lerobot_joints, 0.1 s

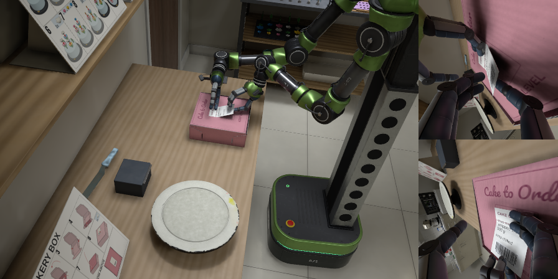R joints -5 23 62 90 -81 85, 618 34 128, 5 75 -66, -5 -66 -75, 74, tips 0 -46 145, 12 45 147, -12 45 147. L joints -42 9 94 -23 -108 52, 529 24 121, 73 42 -54, -61 5 -79, 16, tips 0 19 146, 12 -14 146, -12 -14 146. Torso joints 679. Base. Camera 559 1460 1221, 3 -74 -68, -99 -9 5
{"right_j1.pos": -4.6, "right_j2.pos": 23.4, "right_j3.pos": 61.5, "right_j4.pos": 89.5, "right_j5.pos": -81.0, "right_j6.pos": 85.1, "right_grip.pos": 59, "right_thumb_x.pos": 0.0, "right_thumb_y.pos": -46.0, "right_thumb_z.pos": 145.3, "right_index_x.pos": 11.5, "right_index_y.pos": 44.7, "right_index_z.pos": 146.7, "right_middle_x.pos": -11.5, "right_middle_y.pos": 45.5, "right_middle_z.pos": 146.9, "left_j1.pos": -41.9, "left_j2.pos": 9.1, "left_j3.pos": 94.1, "left_j4.pos": -23.1, "left_j5.pos": -108.5, "left_j6.pos": 51.6, "left_grip.pos": 13, "left_thumb_x.pos": 0.0, "left_thumb_y.pos": 19.2, "left_thumb_z.pos": 146.1, "left_index_x.pos": 11.5, "left_index_y.pos": -14.1, "left_index_z.pos": 146.2, "left_middle_x.pos": -11.5, "left_middle_y.pos": -14.0, "left_middle_z.pos": 146.3, "t1.pos": 679.2, "forward.pos": 0.0, "left.pos": 0.0, "turn_left.pos": 0.0}

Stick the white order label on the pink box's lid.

{"right_j1.pos": -4.6, "right_j2.pos": 23.1, "right_j3.pos": 61.8, "right_j4.pos": 89.6, "right_j5.pos": -81.0, "right_j6.pos": 85.1, "right_grip.pos": 61, "right_thumb_x.pos": 0.0, "right_thumb_y.pos": -46.0, "right_thumb_z.pos": 145.3, "right_index_x.pos": 11.5, "right_index_y.pos": 49.3, "right_index_z.pos": 146.7, "right_middle_x.pos": -11.5, "right_middle_y.pos": 47.1, "right_middle_z.pos": 147.3, "left_j1.pos": -43.7, "left_j2.pos": 6.3, "left_j3.pos": 98.1, "left_j4.pos": -23.4, "left_j5.pos": -109.9, "left_j6.pos": 53.0, "left_grip.pos": 12, "left_thumb_x.pos": 0.0, "left_thumb_y.pos": 17.6, "left_thumb_z.pos": 145.1, "left_index_x.pos": 11.5, "left_index_y.pos": -14.3, "left_index_z.pos": 146.1, "left_middle_x.pos": -11.5, "left_middle_y.pos": -14.2, "left_middle_z.pos": 146.3, "t1.pos": 679.1, "forward.pos": -0.1, "left.pos": 0.0, "turn_left.pos": 0.0}
